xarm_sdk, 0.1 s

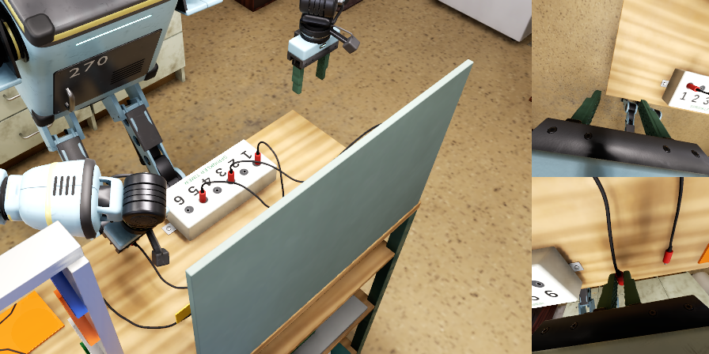R 481 -183 59, -38 -6 -92, 14 -99 0, 13. L 420 323 157, 0 -1 -100, 8 -100 1, 66. Camera 1106 -398 981, -48 43 -76, 63 78 4
right.set_servo_cartesian([480.7, -183.1, 58.6, 179.8, 22.6, 7.9])
right.set_gripper_position(97)
left.set_servo_cartesian([420.0, 323.2, 156.8, 179.3, -0.1, 4.7])
left.set_gripper_position(511)

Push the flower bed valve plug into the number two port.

right.set_servo_cartesian([471.8, -159.6, 89.1, 179.7, 13.3, 7.5])
right.set_gripper_position(0)
left.set_servo_cartesian([419.9, 323.3, 156.8, 179.3, -0.1, 4.7])
